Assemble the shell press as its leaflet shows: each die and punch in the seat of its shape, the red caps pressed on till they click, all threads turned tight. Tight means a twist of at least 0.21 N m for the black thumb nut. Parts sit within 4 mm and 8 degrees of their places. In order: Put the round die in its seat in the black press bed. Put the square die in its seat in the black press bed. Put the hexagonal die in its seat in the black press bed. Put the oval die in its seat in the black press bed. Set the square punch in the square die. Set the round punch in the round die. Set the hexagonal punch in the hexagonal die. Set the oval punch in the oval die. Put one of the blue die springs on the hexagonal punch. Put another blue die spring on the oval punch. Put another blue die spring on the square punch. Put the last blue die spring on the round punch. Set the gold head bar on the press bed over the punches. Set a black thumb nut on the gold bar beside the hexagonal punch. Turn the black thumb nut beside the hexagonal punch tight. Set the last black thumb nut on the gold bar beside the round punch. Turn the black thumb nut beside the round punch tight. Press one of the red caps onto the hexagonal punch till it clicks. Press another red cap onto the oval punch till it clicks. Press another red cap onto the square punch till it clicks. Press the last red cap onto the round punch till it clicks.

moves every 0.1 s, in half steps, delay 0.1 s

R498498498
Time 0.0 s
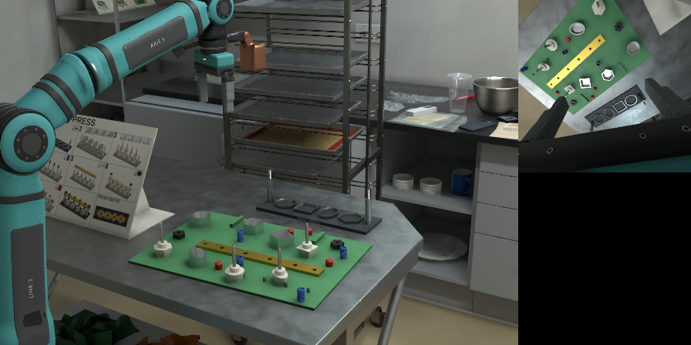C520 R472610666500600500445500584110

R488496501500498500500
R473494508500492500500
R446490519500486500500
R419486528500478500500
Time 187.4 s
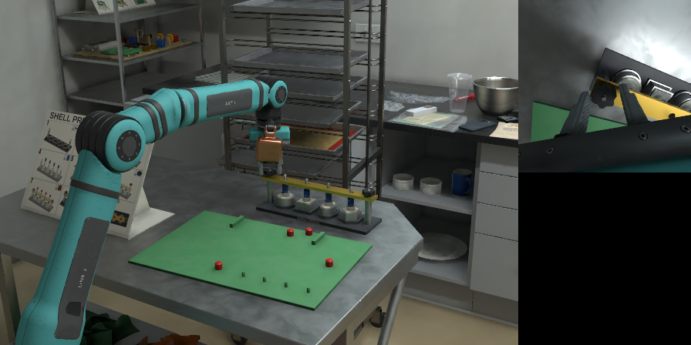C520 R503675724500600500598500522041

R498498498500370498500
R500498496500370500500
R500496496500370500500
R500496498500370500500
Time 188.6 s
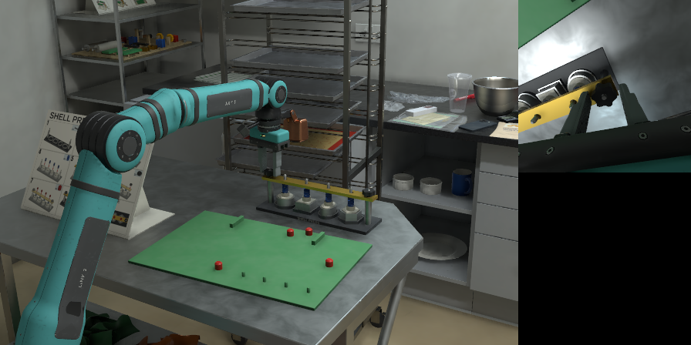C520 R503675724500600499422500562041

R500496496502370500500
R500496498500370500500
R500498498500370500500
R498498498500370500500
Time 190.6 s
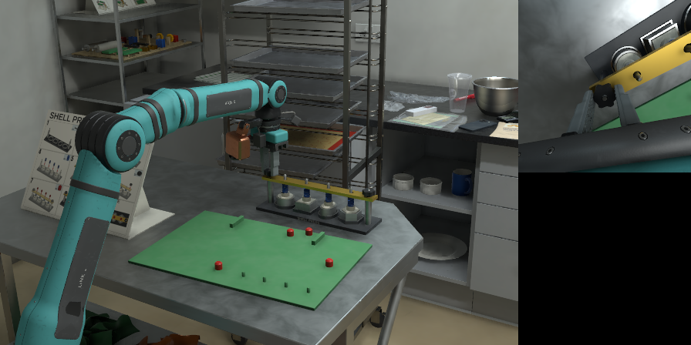C520 R503675724500600500563500422029

R498498498500544500500
R498498498500584500500
R498498498500614500500
R498498498500626500500
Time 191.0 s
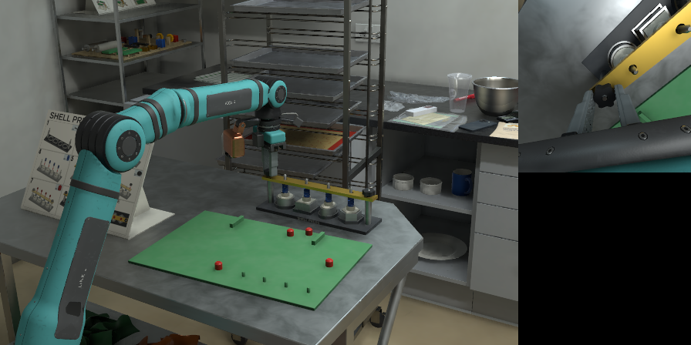C520 R503675724500600500528500404029

R498498498500630500500
R498498498500630500500
R498498498500630500500
R498498498500630500500
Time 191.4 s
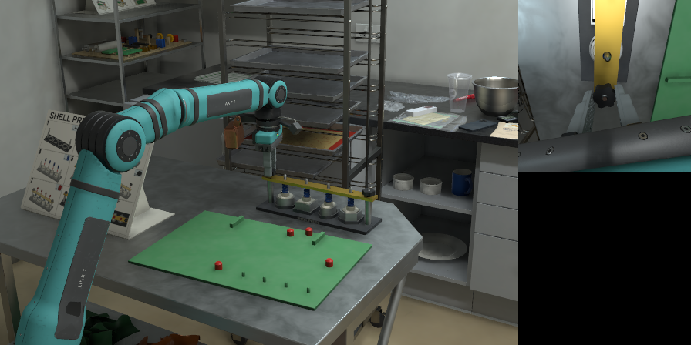C520 R503675724500600500452500412029

R498498500500630500500
R498498500500630500500
R500498500500630500500
R500498500500630500500
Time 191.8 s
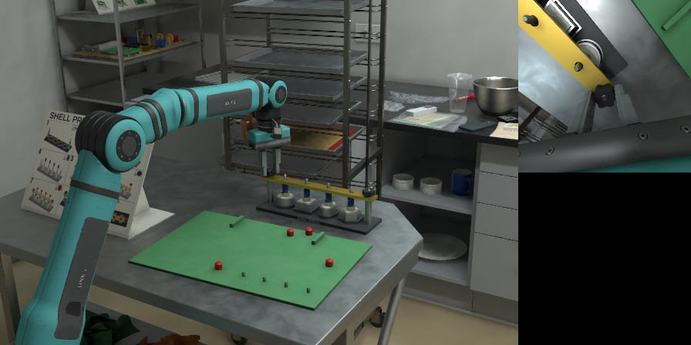C520 R503675724500600500408500462029

R500498500500630500500
R500498500500630500500
R500498500500630498500
R500498500500630498500
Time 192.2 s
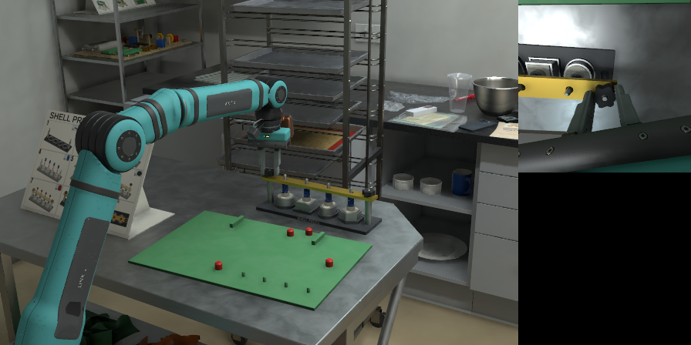C520 R503675724499600500412500547029

R500498500500630498500
R500498500500630498500
R500498500500630498500
R502498498500630498500
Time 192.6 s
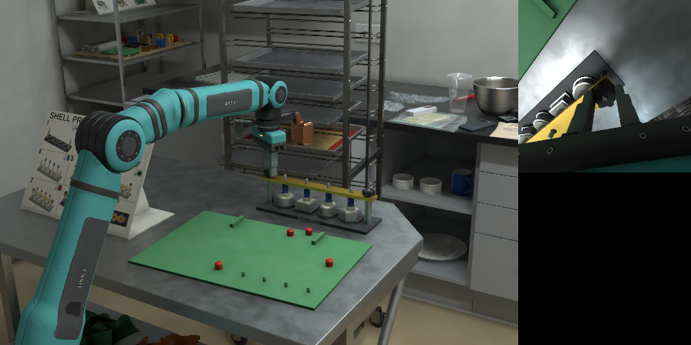C520 R503676724499600500470500595029

R502498498500630498500
R502498498500630498500
R502498498500630500500
R500498498500630500500
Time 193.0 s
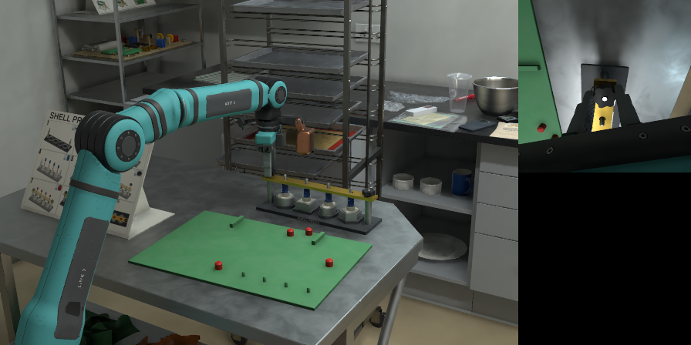C520 R503676724500600500546500589029

R500498498500630500500
R500498498500630500500
R500498498500630500500
R500498498500630500500
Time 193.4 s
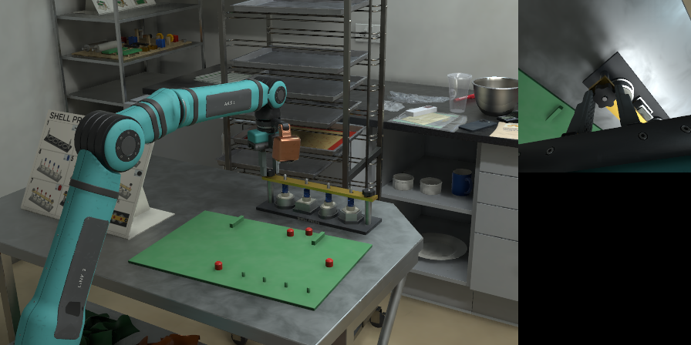C520 R503676724500600500592500540029

R500498496500630500500
R500498496500622500500
R500498496500586500500
hold
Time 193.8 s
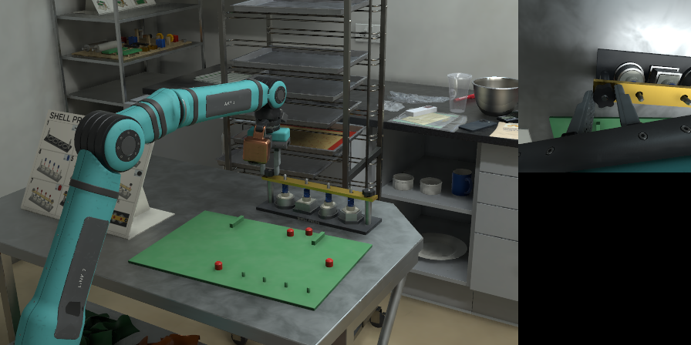C520 R503676724500600500594500466029

R500498498500514500500
hold
hold
R498498498500500500512
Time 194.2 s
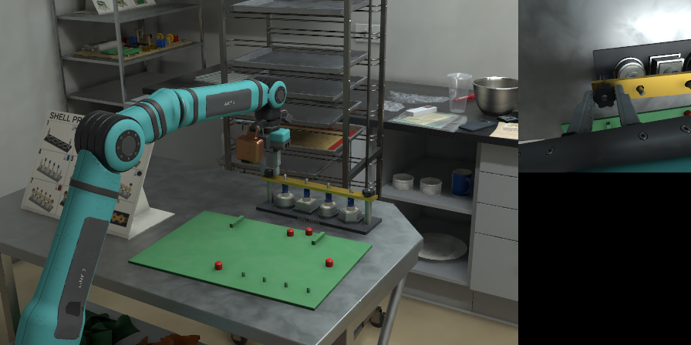C520 R503676724500600500589500455029

hold
R498496496
hold
R500496496500494500500
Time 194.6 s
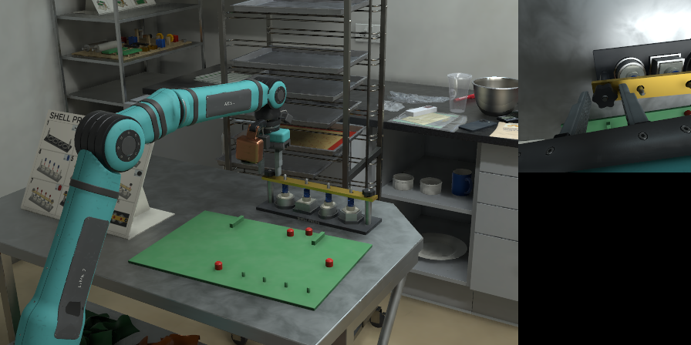C520 R503676724500600500589500455041

R500496498500458500500
R500496498500416500500
R500496498500384500500
R500498498500372500500
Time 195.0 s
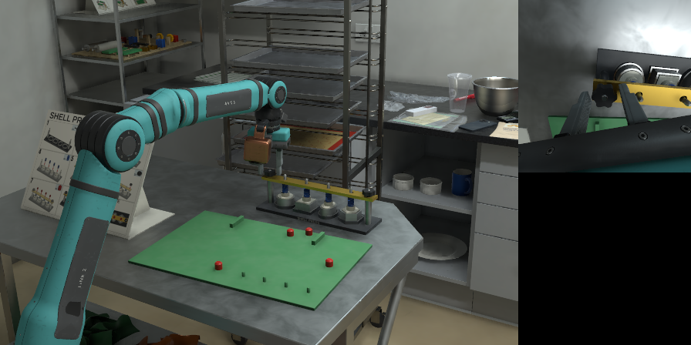C520 R503676724500600500600500493041

R498498498500370500500
R498498498500370500500
R498496498500370500500
R500496498500370500500
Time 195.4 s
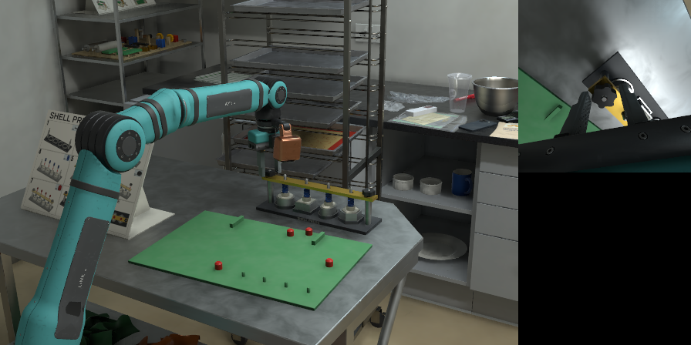C520 R503676724500600500582500558041

R500496498500370500500
R500496496500370500500
R498496496502372500500
R498496498502372500500
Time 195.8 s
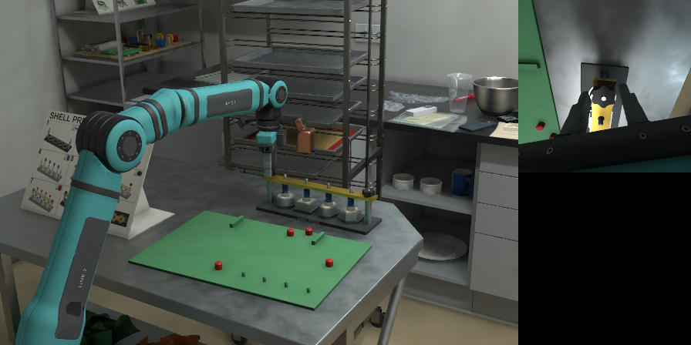C520 R503676724500600499507501600041

R498498498502370500500
R500498498500370500500
R500498498500370500500
R500496498502370500500
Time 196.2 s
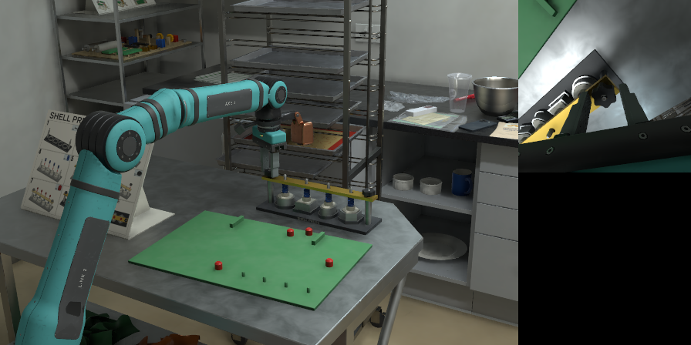C520 R503676724500600499435500576041

R498496498502370500500
R498496496502372500500
R498496496500372500500
R500498496500370500500
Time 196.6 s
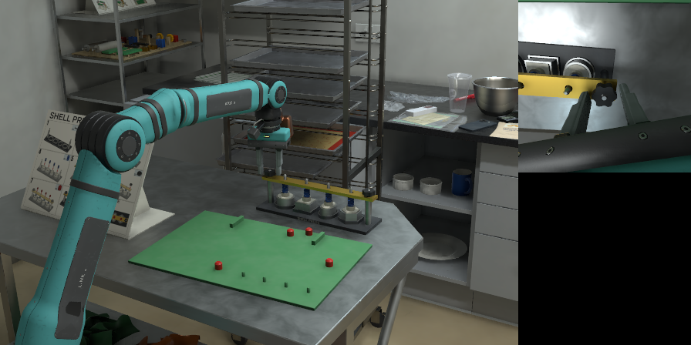C520 R503676724500600500402500518041

R500498498500370500500
R500498498500370500500
R498496498500370500500
R498496496500370500500
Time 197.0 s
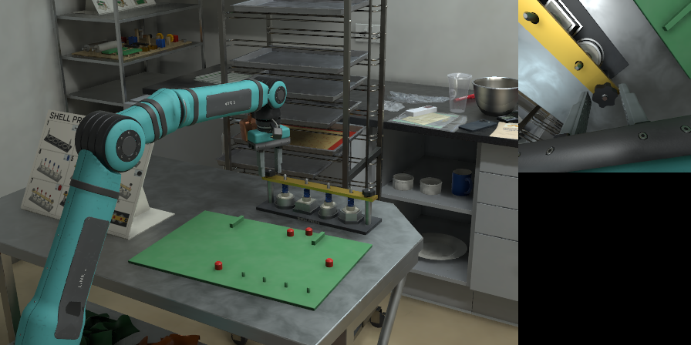C520 R503676724500600500424500436041

R500496496500370502500
R500496498500372502500
R500498498500372500500
R498498498500370500500
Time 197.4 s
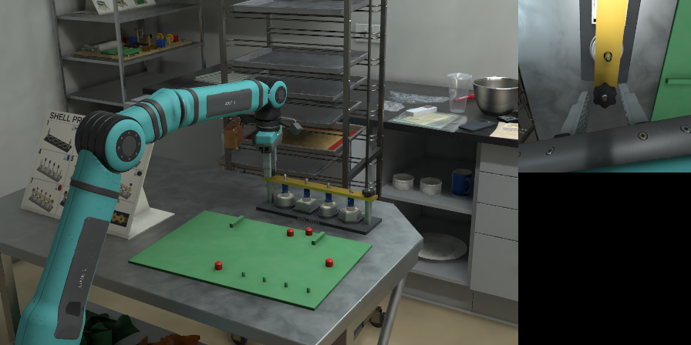C520 R503676724500600500491500400041

R498496496500370500500
R500496498500378500500
R500496498500414500500
hold
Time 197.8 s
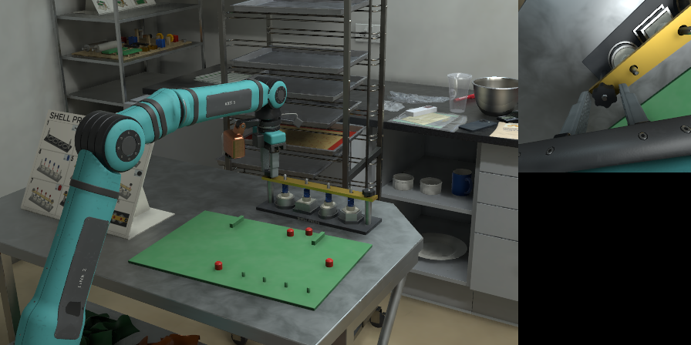C520 R503676724500600500554500416041

R498498498500486500500
R498498498500498500460
hold
R500496496
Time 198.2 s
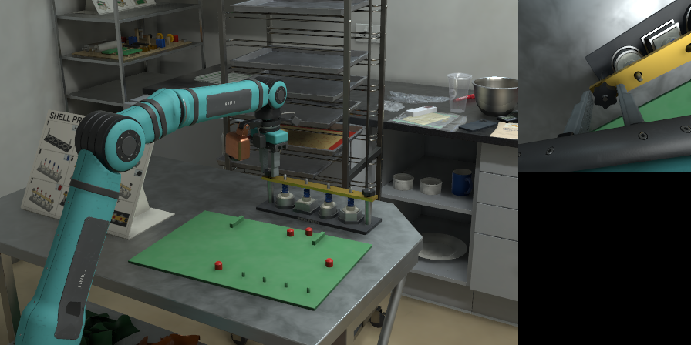C520 R503676724500600500563500422030

hold
R500496498500508500500
R500496498500546500500
R498496498500588500500
R498496498500620500500
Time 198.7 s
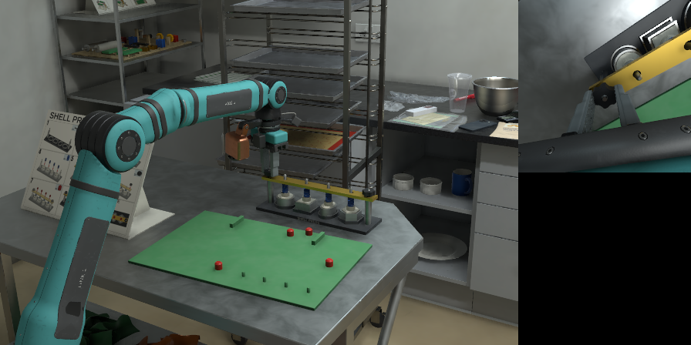C520 R503676724500600500557500418029

R498496498500632500500
R498496498500636500500
R500496498500636500500
R500496498500636500500
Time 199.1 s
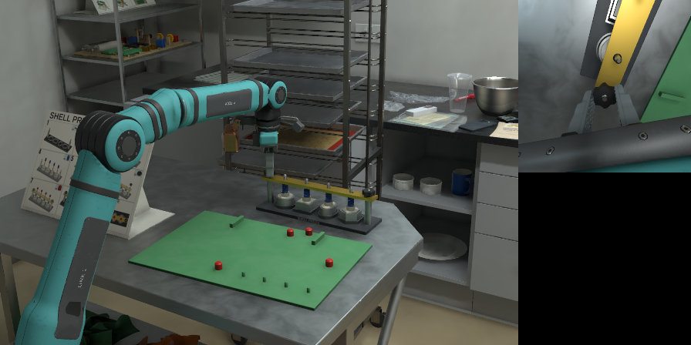C520 R503676724500600500476500403029

R500496498500636500500
R500496498500636500500
R500496500500638500500
R500496500500638500500
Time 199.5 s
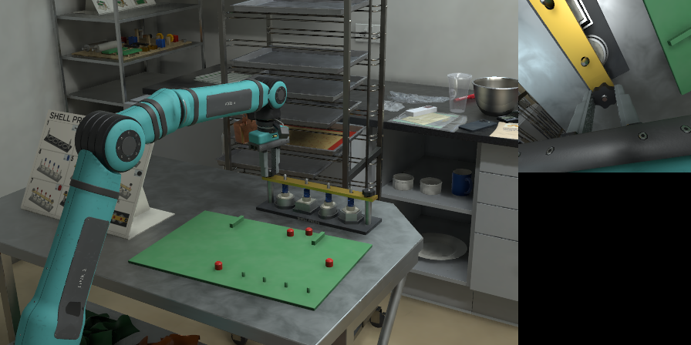C520 R503676724500600500413500452029

R500496500500636500500
R500496500500636500500
R500496500500636500500
R500496500500636500500
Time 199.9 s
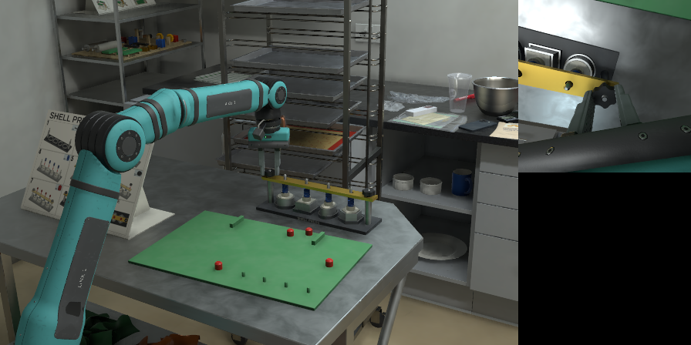C520 R503676724500600500405500531029

R500496498500636498500
R500496498500636498500
R500496498500636498500
R500496498500636498500
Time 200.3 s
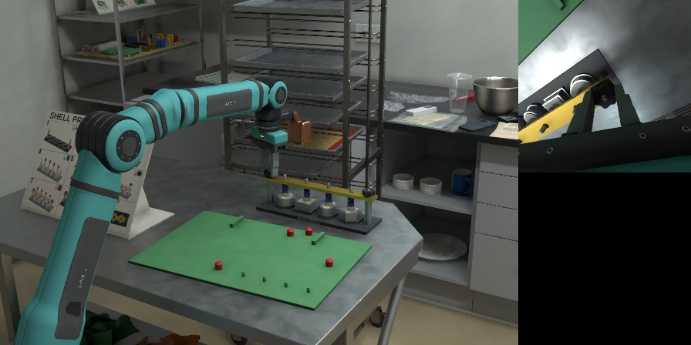C520 R503676724499600500458500591029

R500496498500636498500
R500496498500636498500
R500496498500636500500
R500496498500636500500
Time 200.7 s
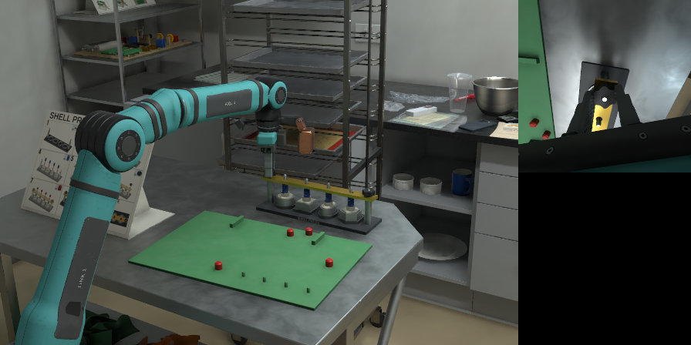C520 R503676724500600500538500593029

R500496498500638500500
R500496498500638500500
R500496498500636500500
R500496498500636500500
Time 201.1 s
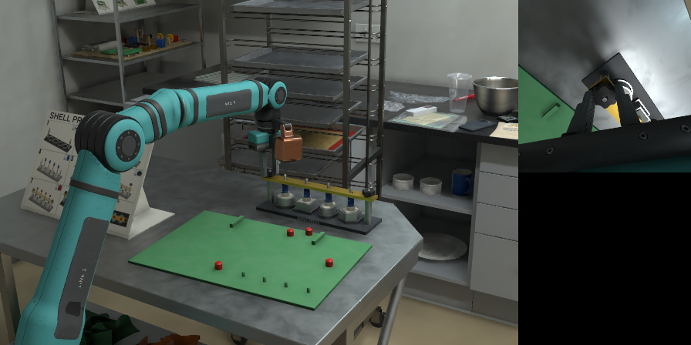C520 R503676724500600500593500536030

R500496498500630500500
R500496498500592500500
R500496496500552500500
hold
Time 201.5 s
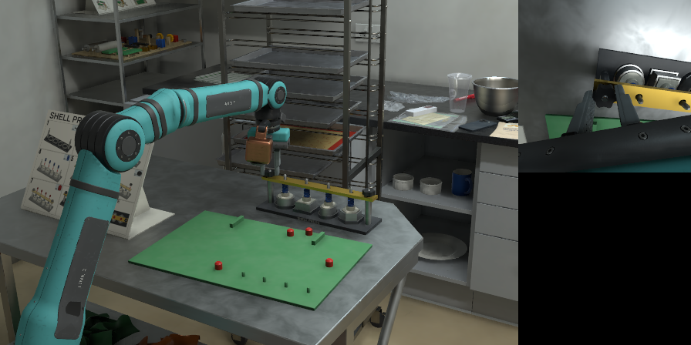C520 R503676724500600500597500474030

hold
hold
R498496498500502500512
hold
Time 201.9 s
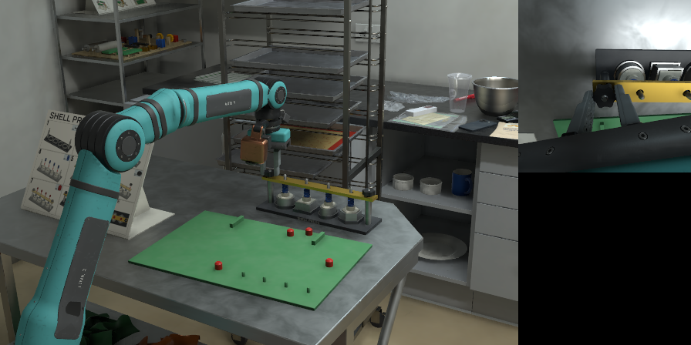C520 R503676724500600500594500466029

hold
hold
R500496496
R500482496
R501466490
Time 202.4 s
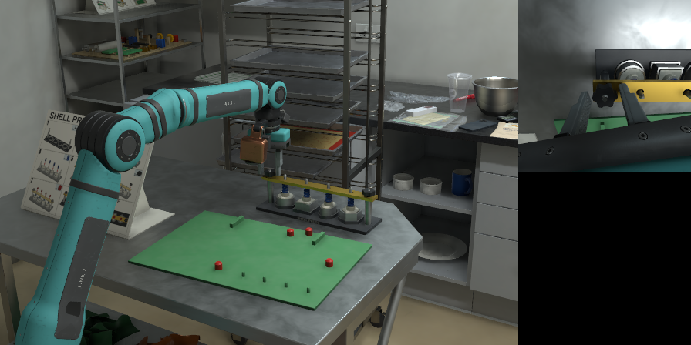C520 R503676724500600500594500466041

R508452463
R515452431502500500493
R522460400502498500500
R523474386
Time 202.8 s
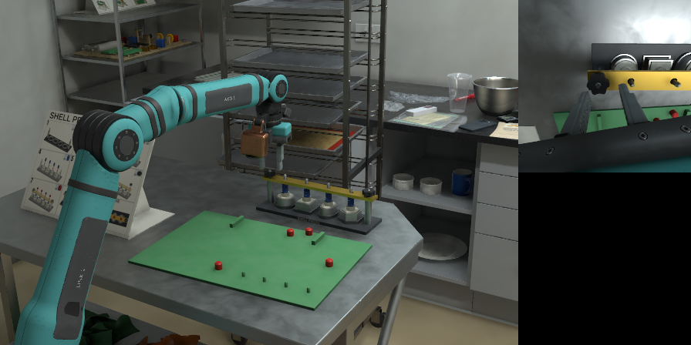C520 R504670719500600500594500466034

R524486378
R524494376
R526502376498498500500
R526510376
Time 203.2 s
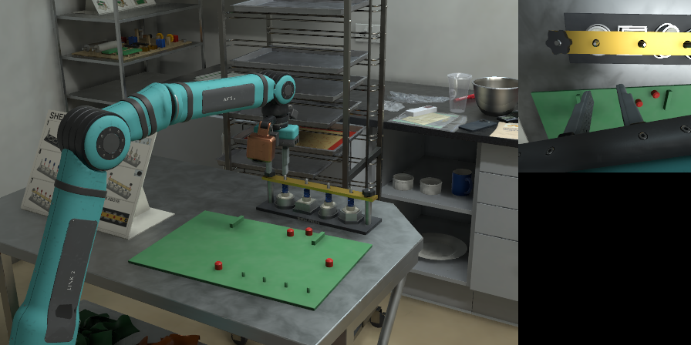C520 R509667696500600501594500467034

R525524382
R522540390500498500500
R517562407
R513578429
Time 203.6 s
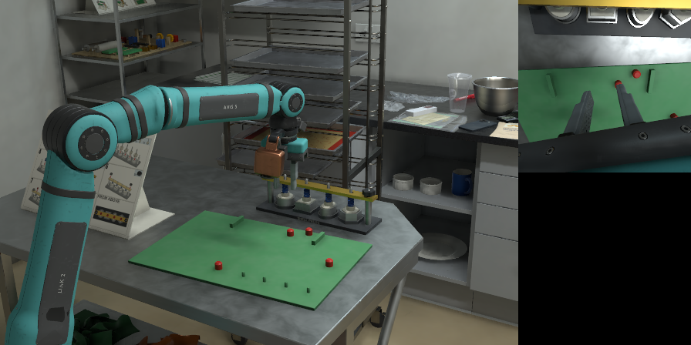C520 R513671679500600500595500468034

R506574456
R502560478
R501534492
hold
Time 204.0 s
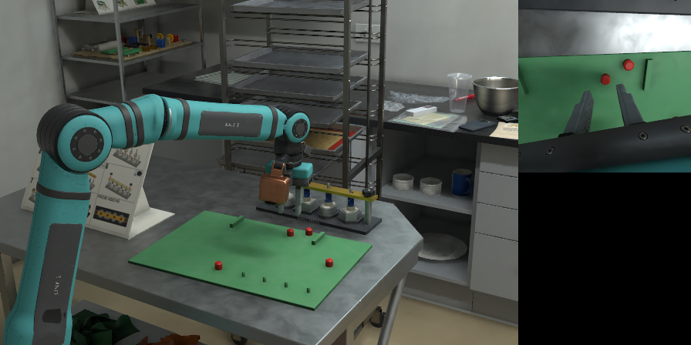C520 R514683669500600501595501468034

R498502498
R498498498
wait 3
R498496500
hold
hold
R498510502
